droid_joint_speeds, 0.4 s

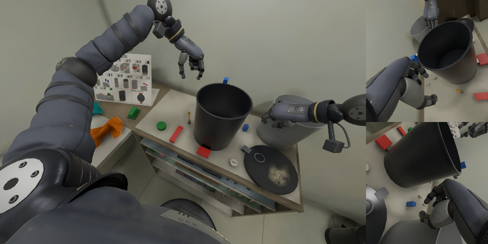R joints 107 57 -110 110 105 -38 -41, 537 -160 166, 35 0 -94, 14 99 5, 8, tips 16 30 122, 16 63 123, 6 44 73, -10 40 65, -22 39 58. L joints 91 48 -67 89 109 -82 -29, 548 188 282, 0 1 -100, -30 95 1, 28, tips 15 -17 125, 15 -77 125, 7 -43 74, -10 -40 66, -21 -39 59. Torso joints 680. Base. Camera 120 31 546, 58 26 -77, 41 -91 0

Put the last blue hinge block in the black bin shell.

[-0.34, -0.17, -0.01, -0.13, -0.33, 0.51, -0.51, 0.81, -0.002, -0.020, 0.006, -0.004, 0.022, 0.006, 0.000, 0.000, 0.005, -0.001, 0.000, 0.004, 0.000, 0.000, 0.003, 0.00, -0.01, 0.00, 0.00, 0.00, 0.00, 0.01, 0.71, 0.000, 0.000, 0.000, 0.000, 0.000, 0.000, 0.000, 0.000, 0.000, 0.000, 0.000, 0.000, 0.000, 0.000, 0.000, 0.001, 0.000, 0.000, 0.000]
